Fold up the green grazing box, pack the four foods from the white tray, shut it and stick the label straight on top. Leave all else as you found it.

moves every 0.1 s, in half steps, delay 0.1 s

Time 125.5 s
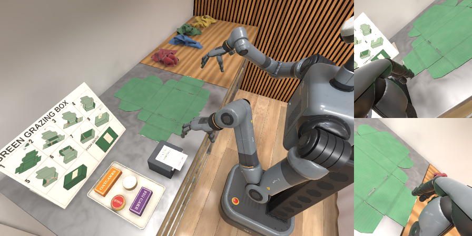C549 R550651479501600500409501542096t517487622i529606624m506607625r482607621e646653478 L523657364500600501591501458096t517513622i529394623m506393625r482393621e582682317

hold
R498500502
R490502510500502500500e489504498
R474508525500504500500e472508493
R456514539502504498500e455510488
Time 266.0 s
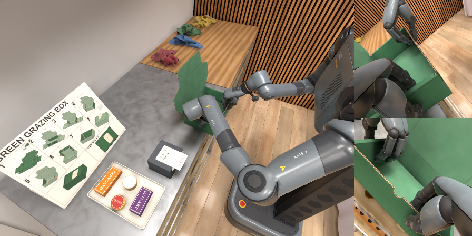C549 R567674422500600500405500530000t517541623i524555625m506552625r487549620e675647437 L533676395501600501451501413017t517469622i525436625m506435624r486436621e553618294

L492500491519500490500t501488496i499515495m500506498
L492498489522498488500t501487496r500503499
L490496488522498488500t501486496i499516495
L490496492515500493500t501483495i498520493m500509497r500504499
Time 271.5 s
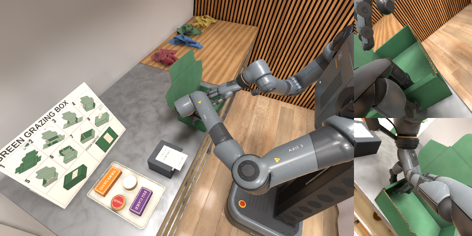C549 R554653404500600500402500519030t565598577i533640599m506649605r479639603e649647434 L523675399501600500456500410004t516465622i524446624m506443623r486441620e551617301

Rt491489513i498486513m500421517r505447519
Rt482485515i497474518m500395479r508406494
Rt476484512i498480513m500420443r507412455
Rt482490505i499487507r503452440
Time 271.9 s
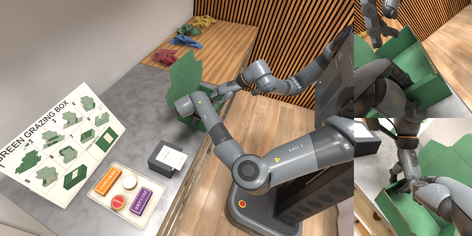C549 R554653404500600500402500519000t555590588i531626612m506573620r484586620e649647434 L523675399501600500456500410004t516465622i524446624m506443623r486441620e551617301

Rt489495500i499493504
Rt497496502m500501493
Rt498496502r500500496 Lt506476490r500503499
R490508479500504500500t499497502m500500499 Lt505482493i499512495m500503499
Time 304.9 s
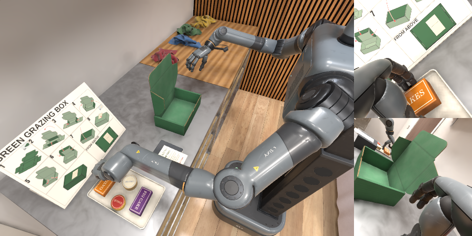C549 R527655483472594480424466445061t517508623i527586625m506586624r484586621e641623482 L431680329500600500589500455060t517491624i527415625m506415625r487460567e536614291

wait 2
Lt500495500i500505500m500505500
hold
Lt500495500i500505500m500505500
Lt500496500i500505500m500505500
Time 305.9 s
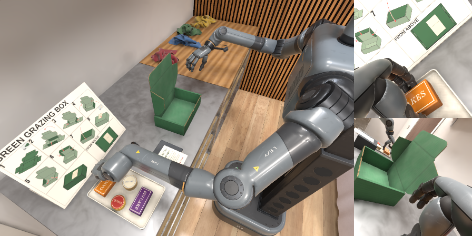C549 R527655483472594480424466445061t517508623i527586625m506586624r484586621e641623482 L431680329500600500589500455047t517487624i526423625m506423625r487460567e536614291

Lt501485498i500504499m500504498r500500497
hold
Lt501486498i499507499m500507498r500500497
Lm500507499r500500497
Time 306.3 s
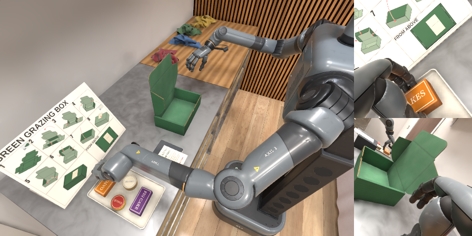C549 R527655483472594480424466445061t517508623i527586625m506586624r484586621e641623482 L431680329500600500589500455045t517484623i526422624m506422624r487460564e536614291

hold
Lr500500497
hold
L500474500
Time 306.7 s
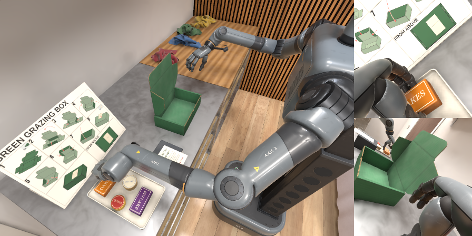C549 R527655483472594480424466445061t517508623i527586625m506586624r484586621e641623482 L431680329500600500589500455045t517484623i526423624m506423624r487459560e536614291

L500430500r500499497
L502396502
L509386506
L532408520
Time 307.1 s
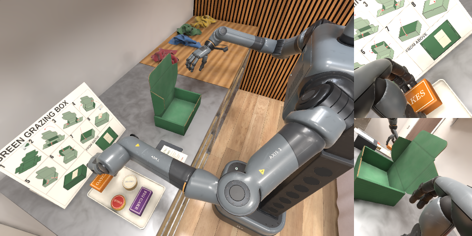C549 R527655483473594480424466445061t517508623i527586625m506586624r484586621e641623482 L432665329500600500589500455045t517484623i526423624m506423625r487459557e536610286

L562442537r500499499
L585474551500498498500e534488455
L594492556
L598500557
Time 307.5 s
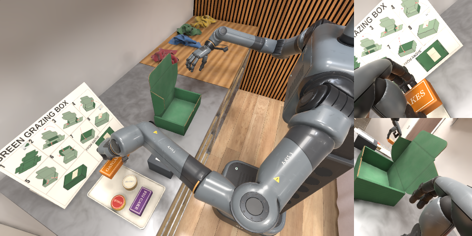C549 R527655483473594480424466445061t517508623i527586625m506586624r484586621e641623482 L445654338500600499590500456045t517484623i526423624m506423625r486458556e541605277

L598502557502498500500
L596500559
L598502559
L596500557500500498500
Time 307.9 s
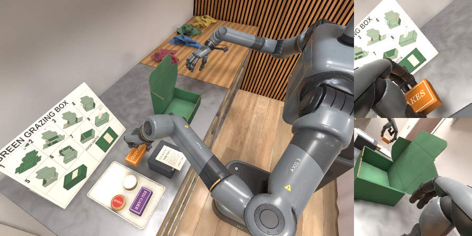C549 R527655483473594480424466445061t517508623i527586625m506586624r484586621e641623482 L469654352499600500590501457045t517484623i526423624m506423625r486458556e550608271

L596500559500498498500
L596500559
L596502559
L591502564500500498500
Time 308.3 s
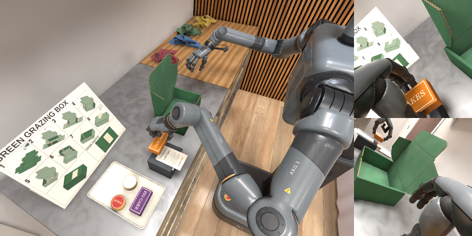C549 R527655483473594480424466445061t517508623i527586625m506586624r484586621e641623482 L487654363499600500591501458045t517484623i526423624m506423625r486458556e552612272

L581502575
L567504589500498498500e471544562
L551506598
L540506605
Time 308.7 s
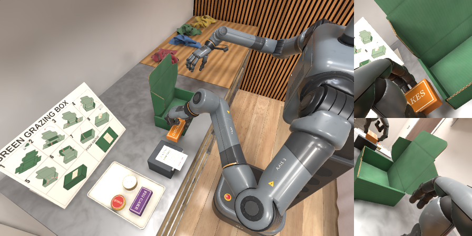C549 R527655483472594480424466445061t517508623i527586625m506586624r484586621e641623482 L503654380500600500591500460045t517484623i526423624m506423625r486458556e550620280

L536506607
L534504608500500500500
L532504608
L515508605e477512604
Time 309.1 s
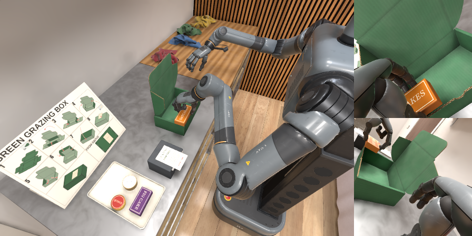C549 R527655483473594480424466445061t517508623i527586625m506586624r484586621e641623482 L510655403500600500592500460045t517484623i526423624m506423625r486458556e543629302

L488512602e475498596
L458518591e479490585
L435526577502498500500e483484570
L441550554
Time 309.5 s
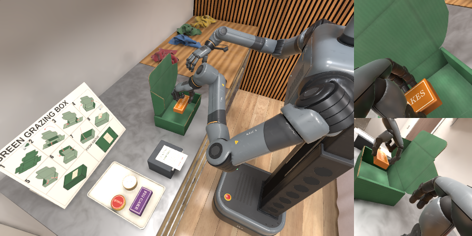C549 R527655483472594480424466445061t517508623i527586625m506586624r484586621e641623482 L506659424500600499592499460045t517484623i526423624m506423625r486458556e538630323

L464582525
L487596505
L497584496
L499556496
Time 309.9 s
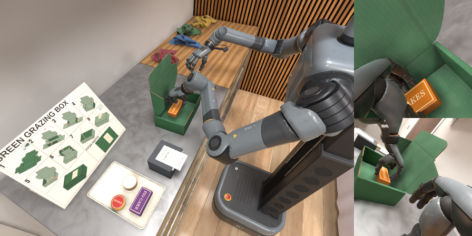C549 R527655483472594480424466445061t517508623i527586625m506586624r484586621e641623482 L500675429501600499592499461045t517484623i526423624m506423625r486458556e538630330

L499526496
hold
hold
hold
hold
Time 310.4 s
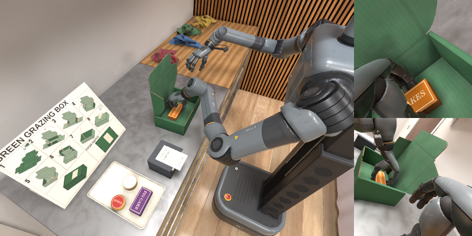C549 R527655483472594480424466445061t517508623i527586625m506586624r484586621e641623482 L500680429500600500592500461045t517484623i526423624m506423625r486458556e540632330

L498502498
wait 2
L500502498t500490499i500505500m500505499
Lt500497500i500502500m500502500
Lt500501500i500499500m500499500
Lt500501500i500499500
L500502498t500502500i500498500m500498500
Lt500502500i500498500m500497500
Lt500506500i501494500m500494500r500501502
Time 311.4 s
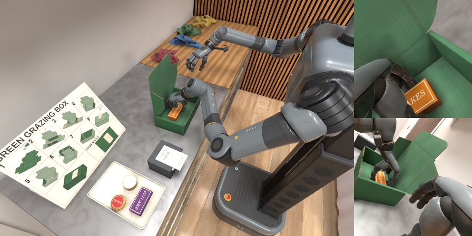C549 R527655483472594480424466445061t517508623i527586625m506586624r484586621e641623482 L499681429500600500592500461050t517487624i527420624m506420625r486458556e540632329

Lt500507500i501492500m500490500r500501505
Lm500490500r500501505
Lm500492499r500501505
Lr500501505
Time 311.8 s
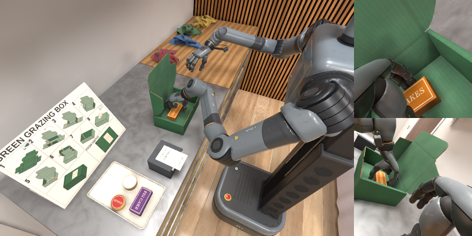C549 R527655483472594480424466445061t517508623i527586625m506586624r484586621e641623482 L499681429500600500592500461065t517493624i527413624m506411625r487459561e540632329

Lr500501505
L500494500
L500462500m500501500e487488498
L500428500m500502501e479482498
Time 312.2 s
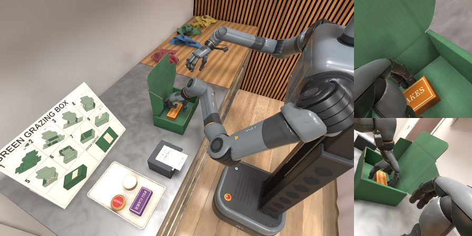C549 R527655483472594480424466445061t517508623i527586625m506586624r484586621e641623482 L499679429501600500592500461067t517494623i527413624m506408624r487460566e540632329

L507408495m500503501e479482496
L517408485m500503500
L540432462m500502500
L560464438
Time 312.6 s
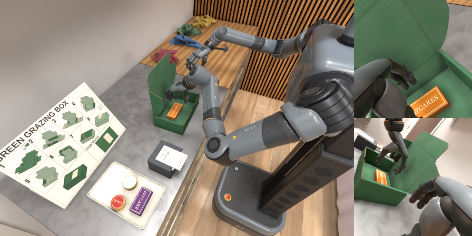C549 R527655483472594480424466445061t517508623i527586625m506586624r484586621e641623482 L502661427500600501592500461066t517494623i527412624m506412624r487460566e537629328

L556480416498500500500
L533484404e518502411
L504490400e517490403
L483494395e518482399
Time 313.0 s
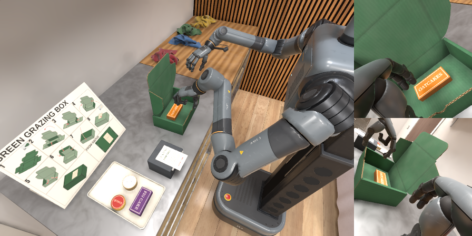C549 R527655483472594480424466445061t517508623i527586625m506586624r484586621e641623482 L511656409499600501592501460065t517494623i527412624m506412624r487460566e540631313

L471496396e522474398
L469494396
L469494398
L469494398
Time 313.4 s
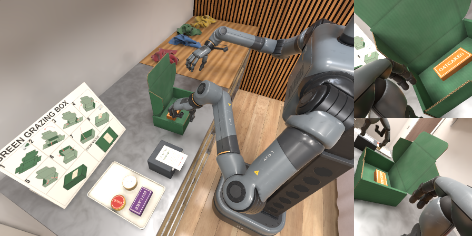C549 R527655483472594480424466445061t517508623i527586625m506586624r484586621e641623482 L506655386500600500592500460065t517494623i527412624m506412624r487460566e545626291

L465496401
L459498402
L454502403500500500500e538438430
L452504403
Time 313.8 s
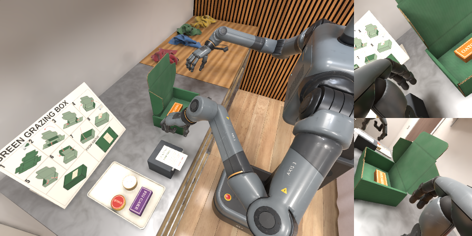C549 R527655483472594480424466445061t517508623i527586625m506586624r484586621e641623482 L498654365500600500592500460065t517494623i527412624m506412624r487460566e554616273

L452506405
L450506406
L450506407
L450506406
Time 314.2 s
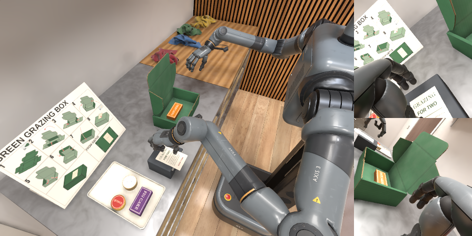C549 R527655483472594480424466445061t517508623i527586625m506586624r484586621e641623482 L487656345500600500592500460065t517494623i527412624m506412624r487460566e562603262

L450506406
L450506406
L450506407
L450506407
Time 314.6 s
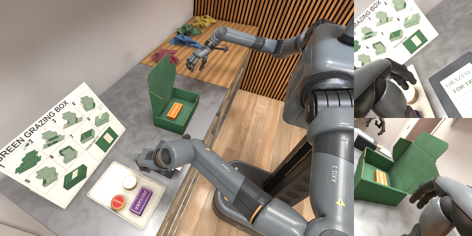C549 R527655483472594480424466445061t517508623i527586625m506586624r484586621e641623482 L477657325500600500592500460065t517494623i527412624m506412624r487460566e567595257

L450506406
L453504411e495472497
L471502444e494480499
L490500481
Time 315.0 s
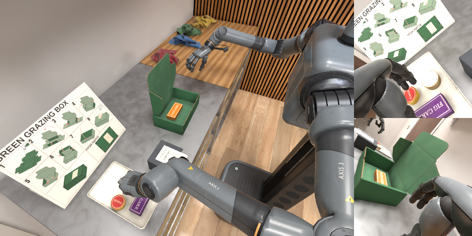C549 R527655483472594480424466445061t517508623i527586625m506586624r484586621e641623482 L467659306500600500592500460065t517494623i527412624m506412624r487460566e567589256

hold
hold
hold
hold
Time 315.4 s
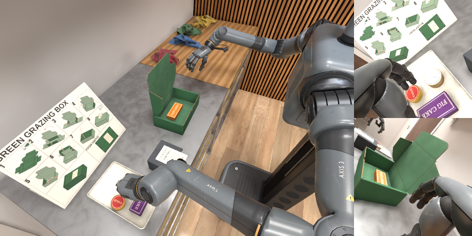C549 R527655483472594480424466445061t517508623i527586625m506586624r484586621e641623482 L466659305500600500592500460065t517494623i527412624m506412624r487460566e566588256

L500500502
hold
hold
hold
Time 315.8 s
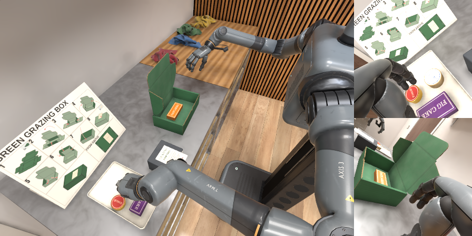C549 R527655483472594480424466445061t517508623i527586625m506586624r484586621e641623482 L466659305500600500592500460065t517494623i527412624m506412624r487460566e566588256

L500536500
L500572500500500502500
L500586500
L500580500
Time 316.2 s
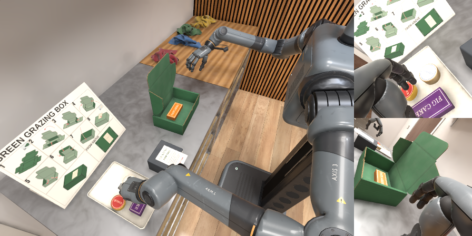C549 R527655483472594480424466445061t517508623i527586625m506586624r484586621e641623482 L466668305500600500592500460065t517494623i527412624m506412624r487460566e566593257

L500564500
L502548500
L502526500
hold
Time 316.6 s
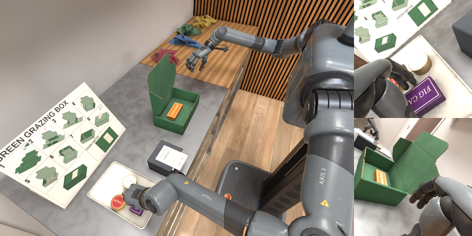C549 R527655483472594480424466445061t517508623i527586625m506586624r484586621e641623482 L466681305500600500592500460065t517494623i527412624m506412624r487460566e566603260

L500500500
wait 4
L500498498
hold
hold
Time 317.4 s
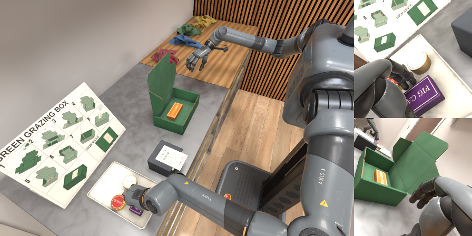C549 R527655483472594480424466445061t517508623i527586625m506586624r484586621e641623482 L466681305499600500592501460065t517494623i527412624m506412624r487460566e566603260

hold
Lt500495500i499506500m500505500
hold
Lt500495500i499506500m500505500
Lt500496500i499505500m500505500
Lt500496500i500505500m500505500
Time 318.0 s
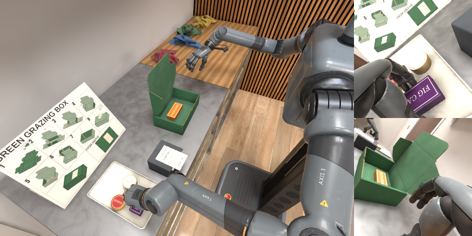C549 R527655483472594480424466445061t517508623i527586625m506586624r484586621e641623482 L466681305499600500592501460056t517490623i527418624m506417625r487460566e566603260

Lt500496500i500505500m500505500
Lt500496500i500505500m500505500
Lt500496500i500505500m500505500
Lt500501500i500499500m500502500
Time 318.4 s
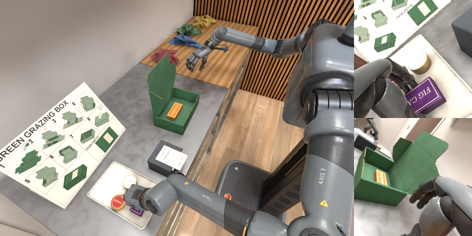C549 R527655483472594480424466445061t517508623i527586625m506586624r484586621e641623482 L466681305499600500592501460046t517486624i526424625m506423625r487460566e566603260

Lt500495500i500501500
Lt501490499i500504500m500503499r500500497
Lt501485498i499507499m500505498
Lt501487498m500506498r500500497
Lt501486498i499508499m500508498r500500497
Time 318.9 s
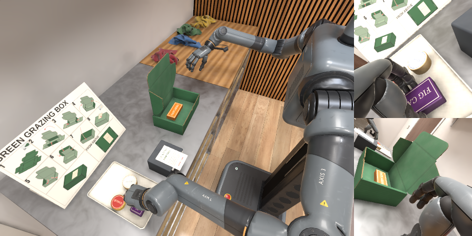C549 R527655483472594480424466445061t517508623i527586625m506586624r484586621e641623482 L466681305499600500592501460044t517484624i526424625m506424625r487460564e566603260

Lr500500497
Lr500500497
Lm500507499r500500497
L500474500
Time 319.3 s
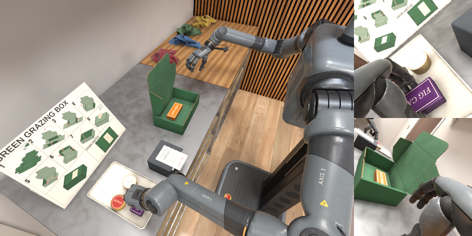C549 R527655483472594480424466445061t517508623i527586625m506586624r484586621e641623482 L466681305499600500592501460043t517484624i526425625m506424624r487460560e566603260

L500430500r500499498
L501398504
L506390509
L516408532r500499499
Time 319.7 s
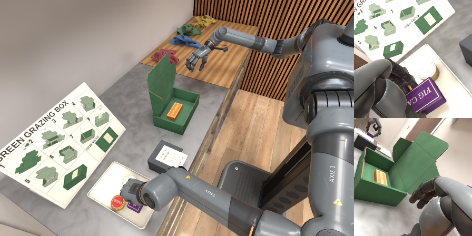C549 R527655483473594480424466445061t517508623i527586625m506586624r484586621e641623482 L466666305499600500592501460043t517484624i526425625m506424625r487459558e566595257

L532442563
L542470586
L548488593
L550496596r500499499e487520508
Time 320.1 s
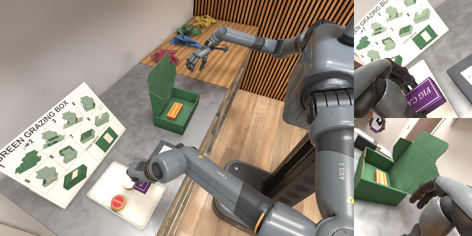C549 R527655483472594480424466445061t517508623i527586625m506586624r484586621e641623482 L473654319499600500592501460043t517484624i526425625m506424625r487458557e567590256

L551498598
L551500598
L549500599
L548498597
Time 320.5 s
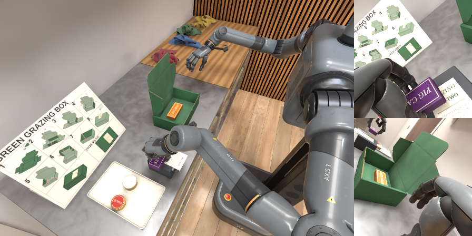C549 R527655483472594480424466445061t517508623i527586625m506586624r484586621e641623482 L484654340499600500592501460043t517484624i526425625m506424625r486457556e564596258

L551498598
L551500598
L549500599502500498500
L547500599
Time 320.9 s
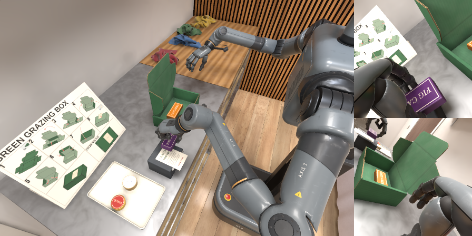C549 R527655483473594480424466445061t517508623i527586625m506586624r484586621e641623482 L495654361499600500592501461043t517484624i526425625m506424625r486457556e556607267

L541504600
L537506603
L533506604500500500500e458546593
L531506604e461538597
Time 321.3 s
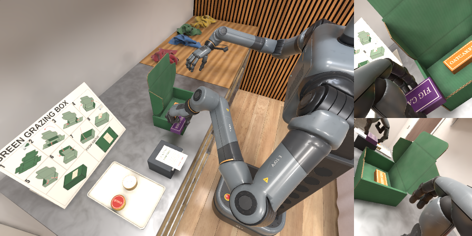C549 R527655483473594480424466445061t517508623i527586625m506586624r484586621e641623482 L504655386500600500592500461043t517484624i526425625m506424625r486457556e545623288

L529508604e468534602
L524510605e474526602
L511510606
L486512598
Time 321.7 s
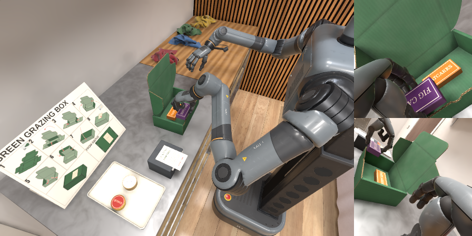C549 R527655483472594480424466445061t517508623i527586625m506586624r484586621e641623482 L508657406500600500592500461043t517484624i526425625m506424625r486457556e540628304

L451514584
L437530565
L445556545
L466572525e504504524
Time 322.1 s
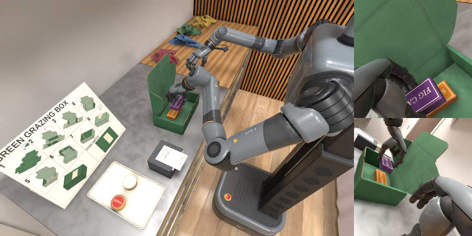C549 R527655483473594480424466445061t517508623i527586625m506586624r484586621e641623482 L499662423500600500592500461043t517484624i526425625m506424625r486457556e536628323

L485570509e507508507
L496550499
L499526496
L499506496
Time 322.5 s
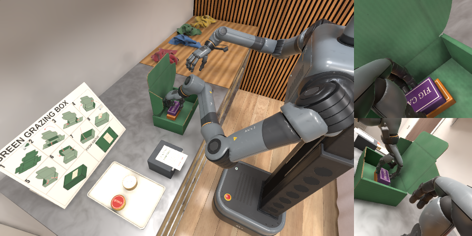C549 R527655483472594480424466445061t517508623i527586625m506586624r484586621e641623482 L496675425500600500592500461043t517484624i526425625m506424625r486457556e537629326

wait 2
Lt500493499i500504499m500504499
Lt500499500i500500501m500501500
Lt500501500i500499500m500499500
L500502498498500500500t500501500i500498500m500498500
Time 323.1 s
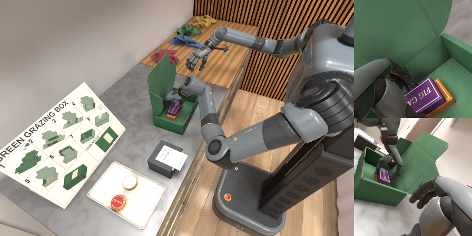C549 R527655483472594480424466445061t517508623i527586625m506586624r484586621e641623482 L496675425500600501592501461045t517485624i526424625m506424625r486457556e537630325

Lt500502500i500498500m500498500
Lt500503500i500497500m500497500
Lt500508500i501491500m500492500r500501504
Lt500506500m500492500r500501505
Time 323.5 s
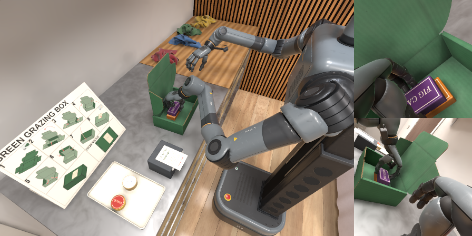C549 R527655483472594480424466445061t517508623i527586625m506586624r484586621e641623482 L496675425500600500592500461053t517489624i527419625m506420625r486457557e537630326

Lm500492500r500501505
Lt500501500m500495499r500501505
L500480502r500501505
L500444502r500501504
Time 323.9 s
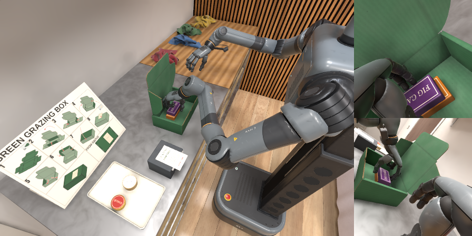C549 R527655483472594480424466445061t517508623i527586625m506586624r484586621e641623482 L496674425500600500592500461064t517493624i527414625m506413624r487459564e537629326

L512424490
L535430469r500500501
L553450443i500501500m500502501r500500501e504502446
L560470426e513504428
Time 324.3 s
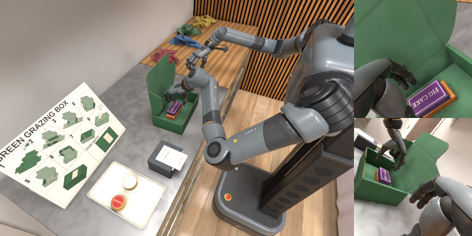C549 R527655483473594480424466445061t517508623i527586625m506586624r484586621e641623482 L501661421499600500592501461064t517493624i527414625m506412624r487460566e536628323

L544482410500502498500e519500413
L514486400500504498500m500501500
L491490394498506498500
L476492395498508498500
